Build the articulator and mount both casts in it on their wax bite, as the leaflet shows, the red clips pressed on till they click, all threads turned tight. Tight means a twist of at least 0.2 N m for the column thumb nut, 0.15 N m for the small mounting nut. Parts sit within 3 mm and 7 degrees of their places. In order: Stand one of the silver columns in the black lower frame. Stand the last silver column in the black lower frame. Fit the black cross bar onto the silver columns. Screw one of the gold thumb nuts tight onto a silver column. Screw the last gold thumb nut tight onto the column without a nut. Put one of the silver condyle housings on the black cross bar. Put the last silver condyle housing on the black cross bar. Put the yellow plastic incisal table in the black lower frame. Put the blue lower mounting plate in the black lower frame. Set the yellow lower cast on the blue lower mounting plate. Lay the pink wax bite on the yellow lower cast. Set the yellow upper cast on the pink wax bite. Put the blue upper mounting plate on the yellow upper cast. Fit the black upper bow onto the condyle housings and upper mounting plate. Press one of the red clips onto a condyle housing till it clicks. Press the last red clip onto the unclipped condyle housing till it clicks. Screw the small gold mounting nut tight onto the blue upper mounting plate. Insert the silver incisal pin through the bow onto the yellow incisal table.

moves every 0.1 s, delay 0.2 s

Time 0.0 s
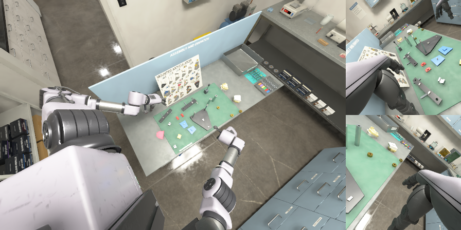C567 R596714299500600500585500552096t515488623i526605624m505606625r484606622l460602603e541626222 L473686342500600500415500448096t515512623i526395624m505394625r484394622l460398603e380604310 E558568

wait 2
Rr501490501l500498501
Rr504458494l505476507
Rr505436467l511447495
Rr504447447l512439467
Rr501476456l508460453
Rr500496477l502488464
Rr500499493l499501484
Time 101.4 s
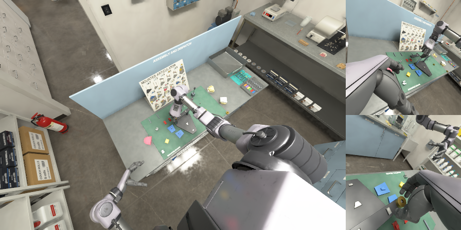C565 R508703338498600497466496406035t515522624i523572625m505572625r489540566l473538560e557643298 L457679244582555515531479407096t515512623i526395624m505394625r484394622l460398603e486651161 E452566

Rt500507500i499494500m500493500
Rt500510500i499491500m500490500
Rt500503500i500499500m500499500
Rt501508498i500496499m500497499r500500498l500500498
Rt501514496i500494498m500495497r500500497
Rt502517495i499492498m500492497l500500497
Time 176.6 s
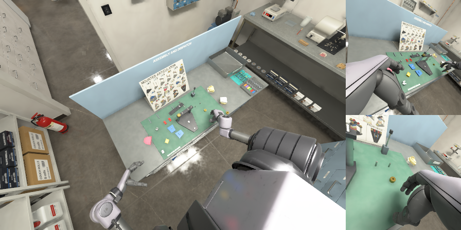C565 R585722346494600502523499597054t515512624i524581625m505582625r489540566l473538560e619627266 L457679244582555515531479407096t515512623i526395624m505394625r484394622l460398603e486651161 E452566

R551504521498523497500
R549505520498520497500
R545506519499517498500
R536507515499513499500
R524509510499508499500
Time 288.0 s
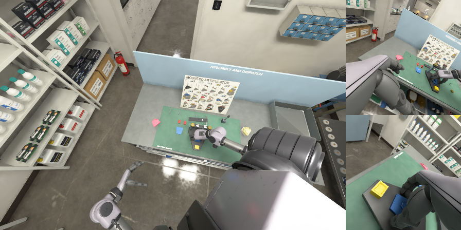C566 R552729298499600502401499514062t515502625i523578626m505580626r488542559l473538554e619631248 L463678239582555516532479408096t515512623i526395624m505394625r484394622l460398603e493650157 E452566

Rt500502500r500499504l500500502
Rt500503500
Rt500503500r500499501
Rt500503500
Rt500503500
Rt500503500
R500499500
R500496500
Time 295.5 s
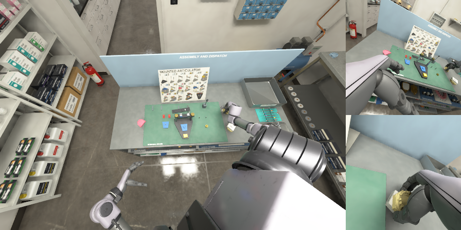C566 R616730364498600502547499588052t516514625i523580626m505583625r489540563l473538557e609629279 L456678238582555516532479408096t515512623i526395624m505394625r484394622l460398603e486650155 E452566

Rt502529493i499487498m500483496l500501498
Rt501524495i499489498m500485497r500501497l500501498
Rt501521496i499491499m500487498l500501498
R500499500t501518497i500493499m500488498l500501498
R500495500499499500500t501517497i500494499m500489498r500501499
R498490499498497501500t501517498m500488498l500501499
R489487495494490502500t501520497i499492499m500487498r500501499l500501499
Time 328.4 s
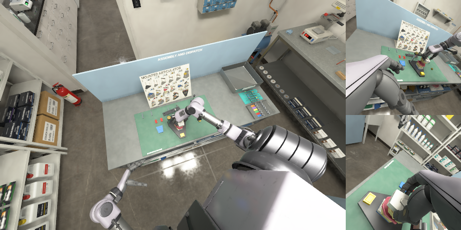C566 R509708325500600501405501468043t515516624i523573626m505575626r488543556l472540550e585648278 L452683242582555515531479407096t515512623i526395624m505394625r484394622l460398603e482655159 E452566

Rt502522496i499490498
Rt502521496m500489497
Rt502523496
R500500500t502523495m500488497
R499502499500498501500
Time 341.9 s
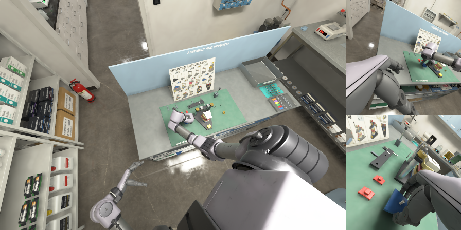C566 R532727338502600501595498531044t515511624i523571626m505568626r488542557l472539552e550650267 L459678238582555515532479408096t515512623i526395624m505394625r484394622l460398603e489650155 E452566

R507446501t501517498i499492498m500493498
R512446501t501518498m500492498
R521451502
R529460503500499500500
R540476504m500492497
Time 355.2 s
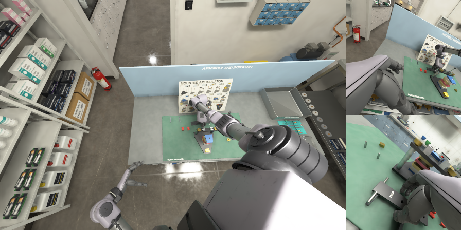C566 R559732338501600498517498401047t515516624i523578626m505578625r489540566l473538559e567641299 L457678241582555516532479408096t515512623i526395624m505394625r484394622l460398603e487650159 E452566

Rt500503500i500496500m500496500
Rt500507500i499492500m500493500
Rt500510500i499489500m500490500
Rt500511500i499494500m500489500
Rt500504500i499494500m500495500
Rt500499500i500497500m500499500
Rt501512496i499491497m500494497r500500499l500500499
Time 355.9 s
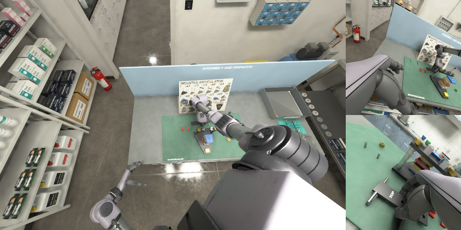C566 R559732338501600498517498401030t515524625i522569626m505569626r489540566l473538559e567641299 L457678241582555516532479408096t515512623i526395624m505394625r484394622l460398603e487650159 E452566

Rt502526491i499485495m500488495r500500497l500500497
Rt504535486i499481493m500484493
Rt504534487r500500497
Rt504534487m500484493r500500497l500500498
Rl500500498
Rr500500497l500500498
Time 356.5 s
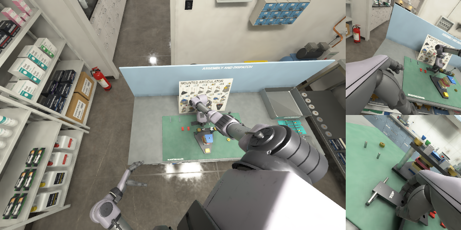C566 R559732338501600498517498401026t515526624i522567625m505567625r489540563l473538556e567641299 L457678241582555516532479408096t515512623i526395624m505394625r484394622l460398603e487650159 E452566

Rt505532488m500485494r500501497l500501498
Rt505531489i499483495l500501498
R500497500t504529490i499484495m500486495r500501498l500501498
R500491500t504528490m500487495r500501498l500501498
R500482501501500501500
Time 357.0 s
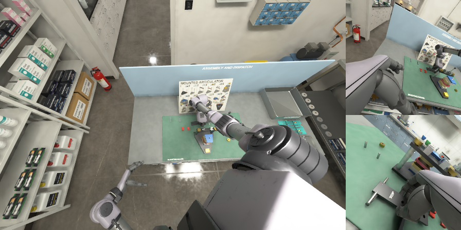C566 R559732338501600498517498401026t515526624i522566625m505567625r488541558l473538553e567641299 L457678241582555516532479408096t515512623i526395624m505394625r484394622l460398603e487650159 E452566

R500472502503500501500t503527491i499485495m500488495r500501499l500501499
R500461502505500501500r500501499l500501499
R499451503507500501500t503526491
R498445504508500502500i499485496
R497442504508501502500
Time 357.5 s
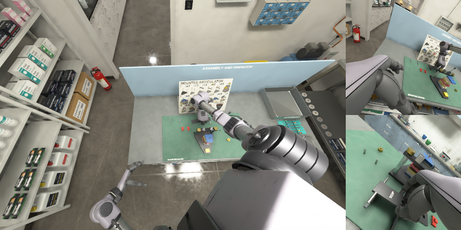C566 R559723339500600501517501401026t515526624i522567625m505567625r488542556l472540551e580640295 L457678241582555516532479408096t515512623i526395624m505394625r484394622l460398603e487650159 E452566

R497442504506501502500t504527491
R496442504503500501500
R496441505499500500500
R496442506496500500500t503526492m500488496
R497442507493500500500
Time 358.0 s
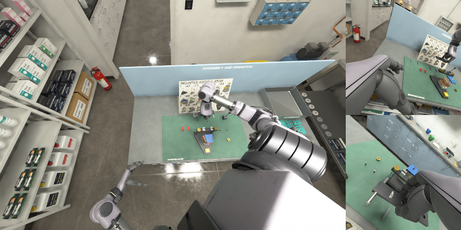C566 R558694341498599515517515403026t515526624i522567626m505567625r488543555l472540551e605623302 L457678241582555516532479408096t515512623i526395624m505394625r484394622l460398603e487650159 E452566

R497441508491500499500
R496444508490501499500t502525492i499486496m500489496
R496452507492501499500t502524493m500490496
R498462506494500499500t502523493i499487496
R498476505496500500500
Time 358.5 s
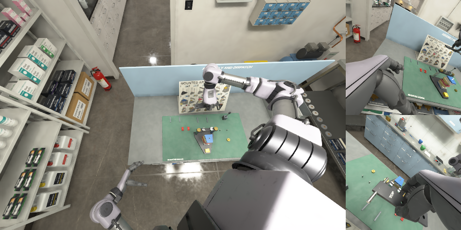C566 R556662344500600505517505402026t515525624i522567626m505567625r488543555l472540551e610596318 L457678241582555516532479408096t515512623i526395624m505394625r484394622l460398603e487650159 E452566

R498489503
R499499501t503525492i499486496m500489496
R500503500499500500500t503527491
hold
hold
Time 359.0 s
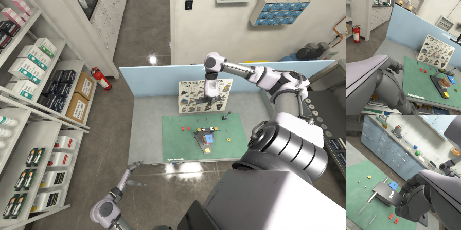C566 R555651346500600499517499401027t515525624i522567626m505567625r488543555l472540551e609591322 L457678241582555516532479408096t515512623i526395624m505394625r484394622l460398603e487650159 E452566

hold
B501502496
B502508487
B504515473
B507522458
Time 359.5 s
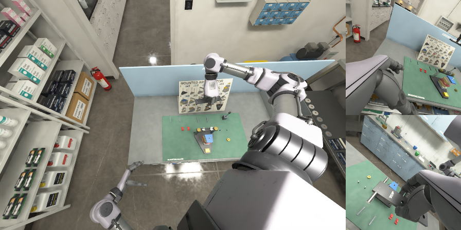C566 R555652345500600498517498401026t515525624i522567626m505567625r488543555l472540551e609592321 L457678241582555516532479408096t515512623i526395624m505394625r484394622l460398603e487650159 E452566

B510529445
B512534435
B513538428
B513539424
B514540422
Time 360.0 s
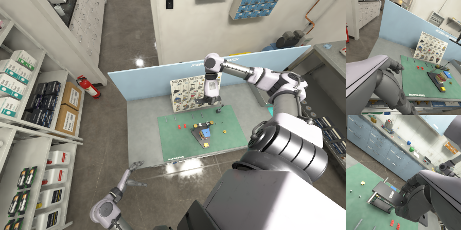C566 R558653338500600498514498401026t515525624i522567626m505567625r488543555l472540551e612593313 L458679237582555514530479407096t515512623i526395624m505394625r484394622l460398603e486652153 E452566

B514539425
B513536431
B511531440
B508525452
B505518466
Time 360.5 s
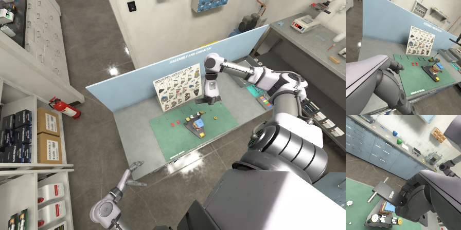C566 R558649341500600498514498401026t515525624i522567626m505567625r488543555l472540551e611590316 L456676240582555513529479407096t515512623i526395624m505394625r484394622l460398603e484648157 E452566

R501499500500500499500 B503510480
hold
hold
R500500501
hold
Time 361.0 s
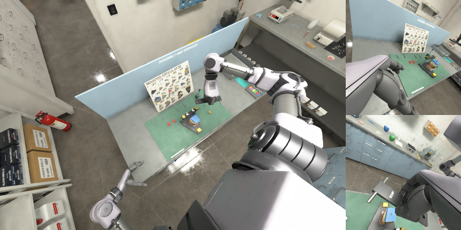C566 R557652346500600498516498401026t515525624i522567626m505567625r488543555l472540551e611592322 L458678243582555515531479407096t515512623i526395624m505394625r484394622l460398603e488651160 E452566

Rt503526491
hold
hold
R499496500501504500500
R497492500501508500500
R492493500502514500500
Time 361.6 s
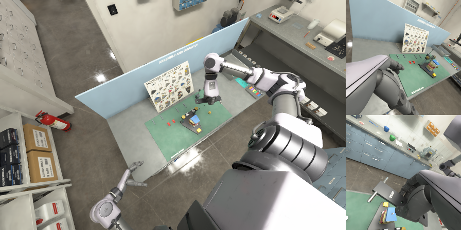C566 R557652346501600498516498401026t515526624i522567626m505567625r488543555l472540551e610593322 L458678243582555515532479407096t515512623i526395624m505394625r484394622l460398603e488651160 E452566

R483498500503521500500
R472505503504529500500
R463510507505536500500
R455514511506542499500
R452515515506545497500
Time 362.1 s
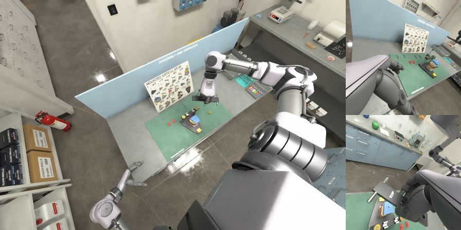C566 R550650347502600503485503401026t515526624i522567626m505567625r488543555l472540551e611586323 L458678243582555515532479407096t515512623i526395624m505394625r484394622l460398603e488651160 E452566

R450515516506547497500
R451514516505547497500
R455513515504548497500
R460513513503548497500
R469514510502547497500
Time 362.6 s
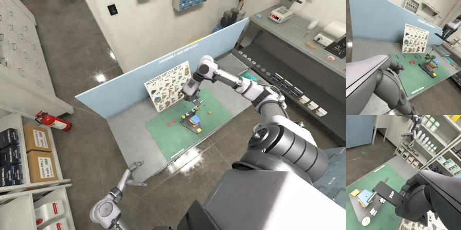C566 R527658354512599507420513441026t515526624i522567626m505567625r488543555l472540551e601611317 L458678243582555515532479407096t515512623i526395624m505394625r484394622l460398603e488651160 E452566

R475514508502546498500
R484513505501541498500
R490511503501535499500
R496511501501532499500
R499511498501532500500
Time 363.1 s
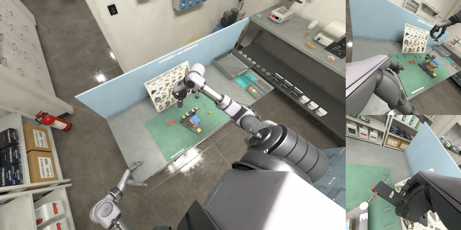C566 R512665359518598496403519517026t515526624i522567626m505567625r488543555l472540551e586632306 L458678243582555515532479408096t515512623i526395624m505394625r484394622l460398603e488651160 E452566

R504511496501534500500
R508512493502537500500
R514515489502542501500
R519516485503544501500
R526517481504547501500
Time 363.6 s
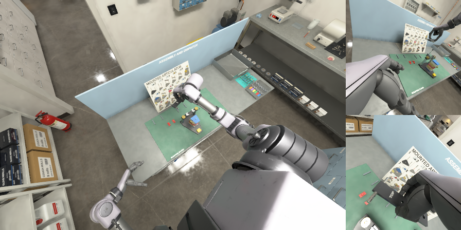C566 R512671357513598487431518570026t515526624i522567626m505567625r488543555l472540551e581641294 L458678243582555515532479407096t515512623i526395624m505394625r484394622l460398603e488651160 E452566

R530518478505546500500
R535519475505547499500
R537520473506548499500
R537521473506547498500
R535521475506545496500
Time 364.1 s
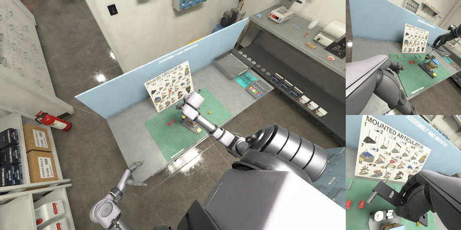C566 R525680347499599489503511599026t515526624i522567626m505567625r488543555l472540551e580648271 L458678243582555515531479407096t515512623i526395624m505394625r484394622l460398603e487651160 E452566

R528520480505540496500
R521520484504535496500t503525492i499485495m500488495
R513517490502526496500
R507514495501519497500
R503510498501510498500
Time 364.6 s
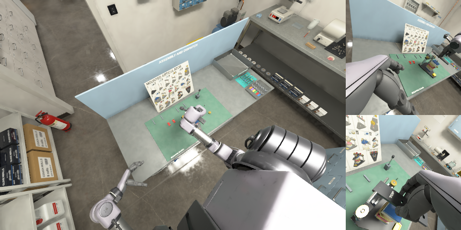C566 R541690336498600500570501571026t515526624i522567626m505567625r488543555l472540551e576650256 L458678243582555515532479407096t515512623i526395624m505394625r484394622l460398603e488651160 E452566

R501506499
R500503499
R500501500
Rt503526491m500488495
hold
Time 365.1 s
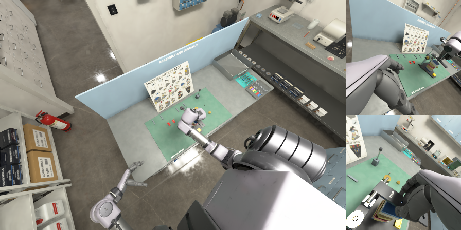C566 R543695335502600501582498557026t515525624i522567626m505567625r488543555l472540551e572651256 L458678243582555515532479407096t515512623i526395624m505394625r484394622l460398603e488651160 E452566

hold
hold
Rt503527491i499485495
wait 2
R501502501
R501505501
R501506500
R500505500
R500504500
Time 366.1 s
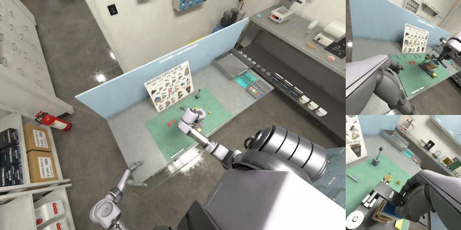C566 R543696335502600501582498558026t515525624i522566625m505567625r488543555l472540551e573651256 L458678243582555515532479407096t515512623i526395624m505394625r484394622l460398603e488651160 E452566

R500503500
R500502500
hold
hold
hold
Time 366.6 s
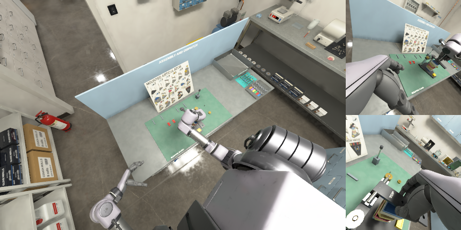C566 R543698335502600501582498558026t515525624i522566625m505567625r488543555l472540551e573651256 L458678243582555515532479407096t515512623i526395624m505394625r484394622l460398603e488651160 E452566

R500501500
R500504500
R500506500
R500506500
R500504500
R500504500
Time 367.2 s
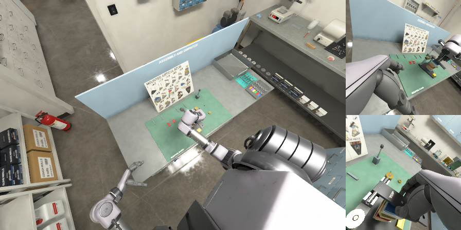C566 R543700335502600501582498558026t515525624i522566625m505567625r488543555l472540551e572651256 L458678243582555515532479407096t515512623i526395624m505394625r484394622l460398603e488651160 E452566

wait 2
R500501500
hold
Rt502521494i499488497m500490496
Rt501507499i500496499m500497499
Rt500499500i500501500m500501500
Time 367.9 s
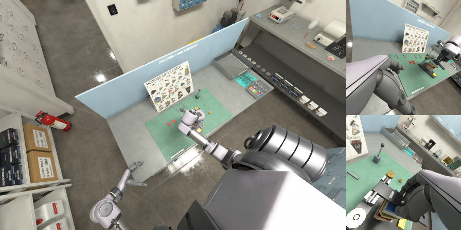C566 R543702335501600501582498558026t515525624i522566625m505567625r488543555l472540551e572651256 L458678243582555515532479407096t515512623i526395624m505394625r484394622l460398603e488651160 E452566

hold
Rt500499500i500501500m500501500
hold
Rt500497500i500503500m500503500
Rt500493500i501507500m500506500r500499503l500499502
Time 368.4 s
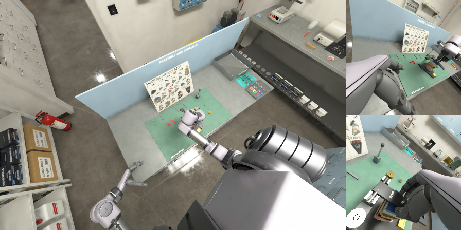C566 R543701335501600501582498558030t515524624i522568626m505569625r488543555l472540551e572651256 L458678243582555515532479407096t515512623i526395624m505394625r484394622l460398603e488651160 E452566

Rt500491500i501507500m500507500r500499505l500499504
Rt500494500r500499506l500499504
Rt500499500m500502500r500499506l500499505
Rr500499505l500499504
Rt500502500r500499504l500499504
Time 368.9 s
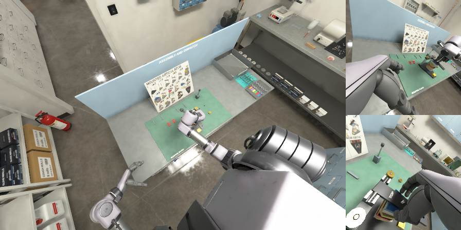C566 R543702335502600501582498558045t515516624i523576626m505576626r488541560l473539554e572651256 L458678243582555515532479407096t515512623i526395624m505394625r484394622l460398603e488651160 E452566

hold
hold
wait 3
R500495500500498500500
R498489500500494500500
R493481500500487500500
